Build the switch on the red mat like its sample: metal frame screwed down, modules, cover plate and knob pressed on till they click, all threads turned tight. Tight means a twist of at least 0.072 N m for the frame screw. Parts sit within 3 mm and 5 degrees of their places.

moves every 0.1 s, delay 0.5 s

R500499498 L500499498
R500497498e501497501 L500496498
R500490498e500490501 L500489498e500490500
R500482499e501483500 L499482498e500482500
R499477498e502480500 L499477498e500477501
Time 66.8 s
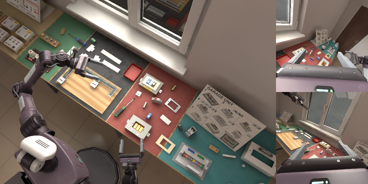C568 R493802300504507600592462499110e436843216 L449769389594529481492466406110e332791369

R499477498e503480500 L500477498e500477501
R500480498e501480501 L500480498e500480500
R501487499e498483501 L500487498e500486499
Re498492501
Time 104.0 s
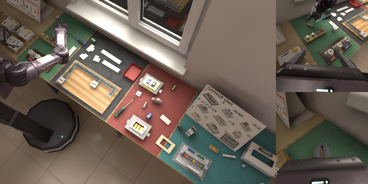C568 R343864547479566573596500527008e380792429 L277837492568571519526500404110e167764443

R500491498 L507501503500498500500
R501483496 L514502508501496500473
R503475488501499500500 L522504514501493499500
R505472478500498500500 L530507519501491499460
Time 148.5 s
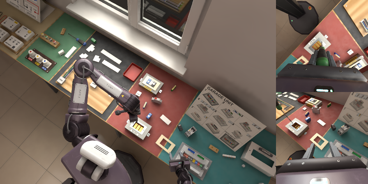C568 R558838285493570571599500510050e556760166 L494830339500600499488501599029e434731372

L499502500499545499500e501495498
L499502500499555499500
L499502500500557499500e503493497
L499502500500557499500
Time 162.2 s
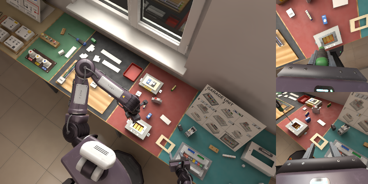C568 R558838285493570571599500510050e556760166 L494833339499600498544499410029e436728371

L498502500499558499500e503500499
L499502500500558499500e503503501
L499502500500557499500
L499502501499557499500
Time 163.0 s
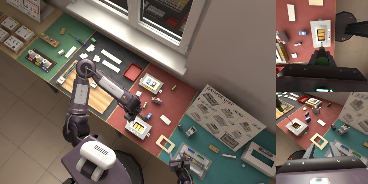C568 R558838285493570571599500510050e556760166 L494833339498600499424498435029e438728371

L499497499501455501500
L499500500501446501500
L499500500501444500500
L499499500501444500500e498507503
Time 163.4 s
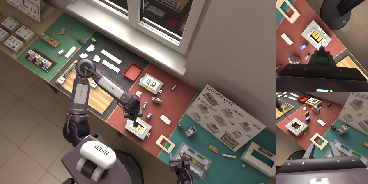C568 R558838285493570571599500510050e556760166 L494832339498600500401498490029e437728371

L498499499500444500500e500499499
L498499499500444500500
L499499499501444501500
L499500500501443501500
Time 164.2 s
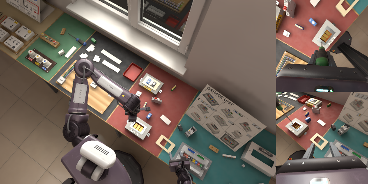C568 R558838285493570571599500510050e556760166 L494831339498600498506498400029e435732373

L499499499501444500500
L499500499500444501500e502498499
L499500500500444501500e503494498
L500499500501443500500
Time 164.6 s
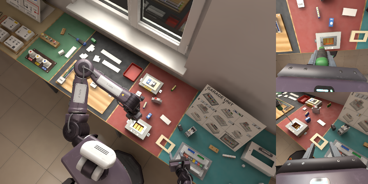C568 R558838285493570571599500510050e556760166 L494831339499600498586500449029e433736374

L499499499501443500500e501504501
L498499500500444501500e502497499
L498499501500444501500e503494498
L499499500501443500500
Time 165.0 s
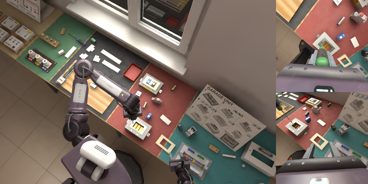C568 R558838285493570571599500510050e556760166 L494831339500600498595501531029e433736374

L499500499501447500500
L499504500500468500500e502505501
L499508500500489500500e504502500
hold
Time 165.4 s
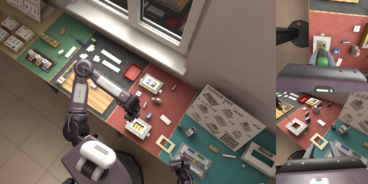C568 R558838285493570571599500510050e556760166 L494831339500600499538501593029e433736374

L499502500500500500500
hold
hold
L498502500499524499500
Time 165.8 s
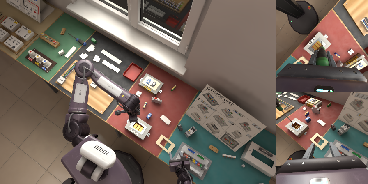C568 R558838285493571571599500510050e556760166 L494832339500600500488500599029e434737374

L498502500499548499500
L498502500499557499500e501494498
L499502500500558499500
L498502499500557499500
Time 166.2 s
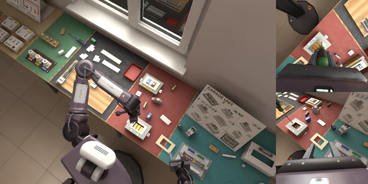C568 R558838285493570571599500510050e556760166 L494833339500600500487500599029e435737374

L498502500500557499500e502494498
L498502500499558499500
L498502500499557499500e503493497
L498502500500557499500
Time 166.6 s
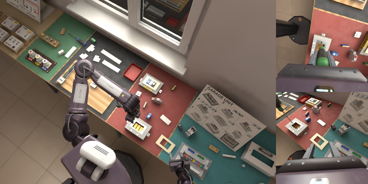C568 R558838285493570571599500510050e556760166 L494833339500600499552501585029e434736374

L498502500500558499500
L498502500500558499500e505492497
L498502500500557499500
L498502500500557499500
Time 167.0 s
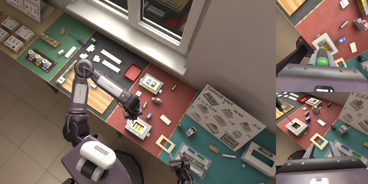C568 R558838285493570571599500510050e556760166 L494833339500600498599500516029e434733373

L498502500499558499500e502502501
L498502500499558499500
L498502500499558499500
L498502500499557499500e502501500
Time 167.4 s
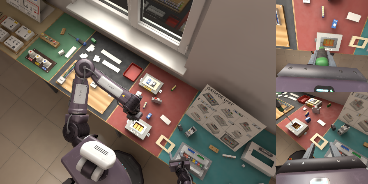C568 R558838285493570571599500510050e556760166 L494833339499600497576499435029e436730372

L498502500499557499500
L498502500499558499500
L498502500499558499500
L498502500499557499500e501505502
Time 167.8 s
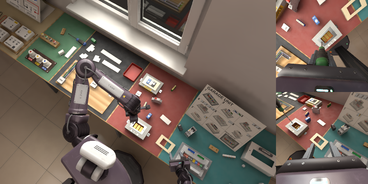C568 R558838285493570571599500510050e556760166 L494833339498600498500498400029e437729371

L499501500500553499500
L499497500500534499500
L498493500500509499500
L498493500500479500500
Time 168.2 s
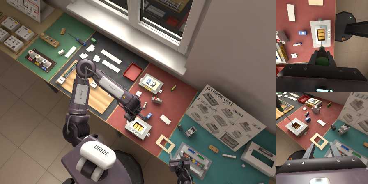C568 R558838285493570571599500510050e556760166 L494833339497600499424497435029e438727370

L498497500500458501500
L499500500500461501500
L499500500500474500500
L499499499501480500500
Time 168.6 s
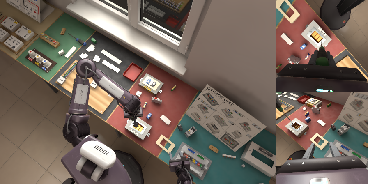C568 R558838285493570571599500510050e556760166 L494832339498600500401498490029e438727370

L499499499501481500500
L499499499500482500500e501500500
L499499500500479500500
L499499500501466500500
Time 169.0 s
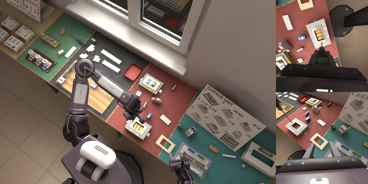C568 R558838285493570571599500510050e556760166 L494831340497600499418497443029e436729371

L498500500501452500500
L498500500500445500500e498504501
L499499500500443501500
L499499499500444501500e499503501
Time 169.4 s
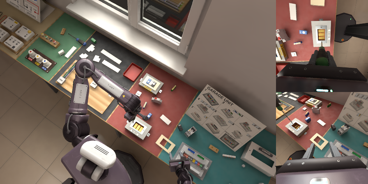C568 R558838285493570571599500510050e556760166 L494831339498600498442497419029e436730372

L499500499501444501500
L499499500501444501500
L499499500501444500500e498507502
L499500500501443500500
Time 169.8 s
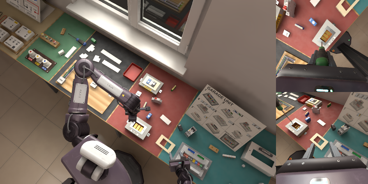C568 R558838285493570571599500510050e556760166 L494831340498600498506498400029e435732373

L499500500500443501500e499506502
L499499500500444501500
L499499499501444501500e502498500
L498500499501444501500e502494499
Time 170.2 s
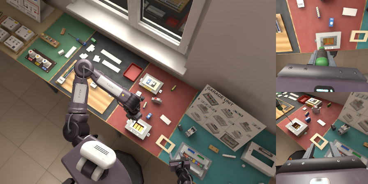C568 R558838285493570571599500510050e556760166 L494831339499600497580499440029e434735374

L499499500501444501500
L499499500500444500500e501503500
L499499500500444500500e503497498
L498499500501443501500e503494499
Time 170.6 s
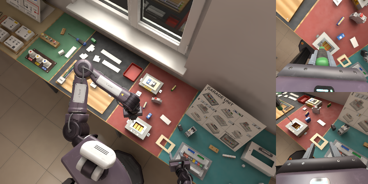C568 R558838285493570571599500510050e556760166 L494831339500600498595500532029e433737374

L498500500501447501500
L499504500500467500500
L499508500
hold
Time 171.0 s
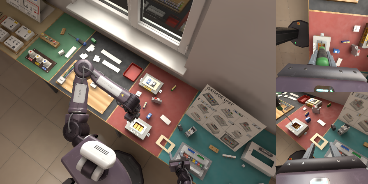C568 R558838285493570571599500510050e556760166 L494831339500600499548501588029e433737374

L498501500500500500500
hold
hold
L499502500500524500500e504494498
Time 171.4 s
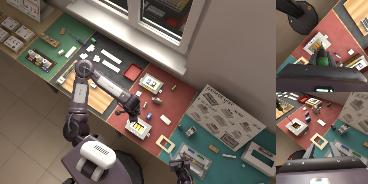C568 R558838285493570571599500510050e556760166 L494832340500600500488500599029e434737374

L499502500500548499500
L499502499500556499500
L499502500500557499500e502494498
L498502500499558499500
L498502500500558499500
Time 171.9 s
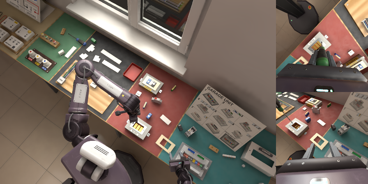C568 R558838285493570571599500510050e556760166 L494833340500600499502501600029e434737374

L498502500500558499500e503493498
L498502500500557499500
L498502500500557499500e504492497
L498502500500558499500
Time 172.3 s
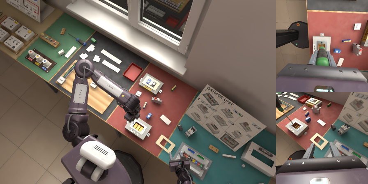C568 R558838285493570571599500510050e556760166 L494833339500600498569501572029e435735373

L498502500499558499500e504492497
L499502500500558499500e505498499
L498502500500557499500
L498502500499557498500
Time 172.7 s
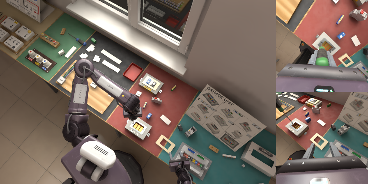C568 R558838285493570571599500510050e556760166 L494833339500600497599500484029e435731372

L498502501499557498500
L499502500499557499500e503504501
L499502500500558499500
L499502500499558499500
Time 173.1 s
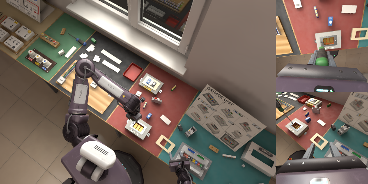C568 R558838285493570571599500510050e556760166 L494833339498600497560499420029e436729371

L499502500499557499500e503499500
L498502500499557498500e501504501
L498502500499558498500
L499501500499554499500
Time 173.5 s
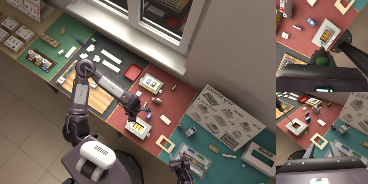C568 R558838285493570571599500510050e556760166 L494833339497600498468497405029e437729371

L499497500500534499500
L499493500500508500500
L499493500500478500500
L498497500500455500500
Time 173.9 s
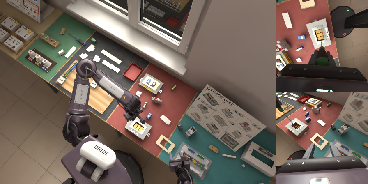C568 R558838285493570571599500510050e556760166 L494833339497600499412497452029e438728371

L498499499500446501500e499507503
L498500500501444501500
L499500500501444501500
L499499499501444500500e498508503
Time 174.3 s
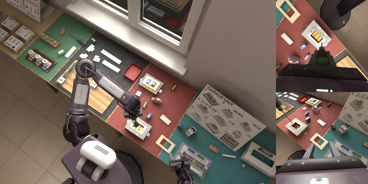C568 R558838285493570571599500510050e556760166 L494831340498600500401498483029e438727370

L499499499501444500500
L499500499500444501500e498506502
L499499500500444501500e499501500
L499499500501446501500
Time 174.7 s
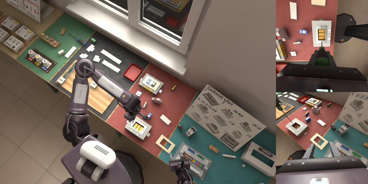C568 R558838285493570571599500510050e556760166 L494831339497600498454497411029e436731372

L499499500501459500500
L498500500500474500500
L499499500500480500500
L499499500500481500500e502499499
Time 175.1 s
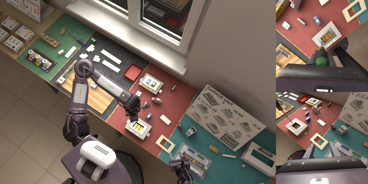C568 R558838285493571571599500510050e556760166 L494831339498600497537498407029e434733373

L499500499500482500500
L499500499500479501500
L499499500501466501500
L499499500501452501500
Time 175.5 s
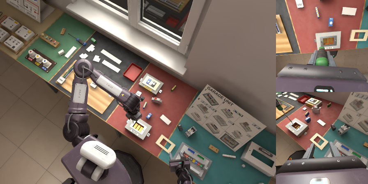C568 R558838285493570571599500510050e556760166 L494831339499600497574498433029e433735373

L499499500501445500500e500505501
L498500500500443500500
L499499500500444501500e501500500
L499499500500444501500e504494498
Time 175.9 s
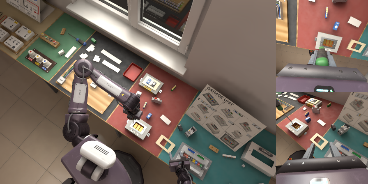C568 R558838285493570571599500510050e556760166 L494831339499600497592499461029e433735374

L499499500501444501500
L499500499501443501500e503504501
L499500499500443501500e502499500
L498499500500448501500e503493498
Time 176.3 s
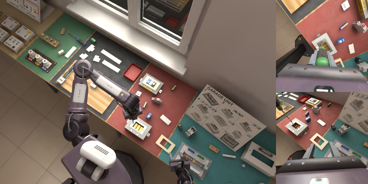C568 R558838285493571571599500510050e556760166 L494831339501600498586501551029e433737374

L498500500501468500500
L499502500500489500500
L499503500500498500500
L498503500
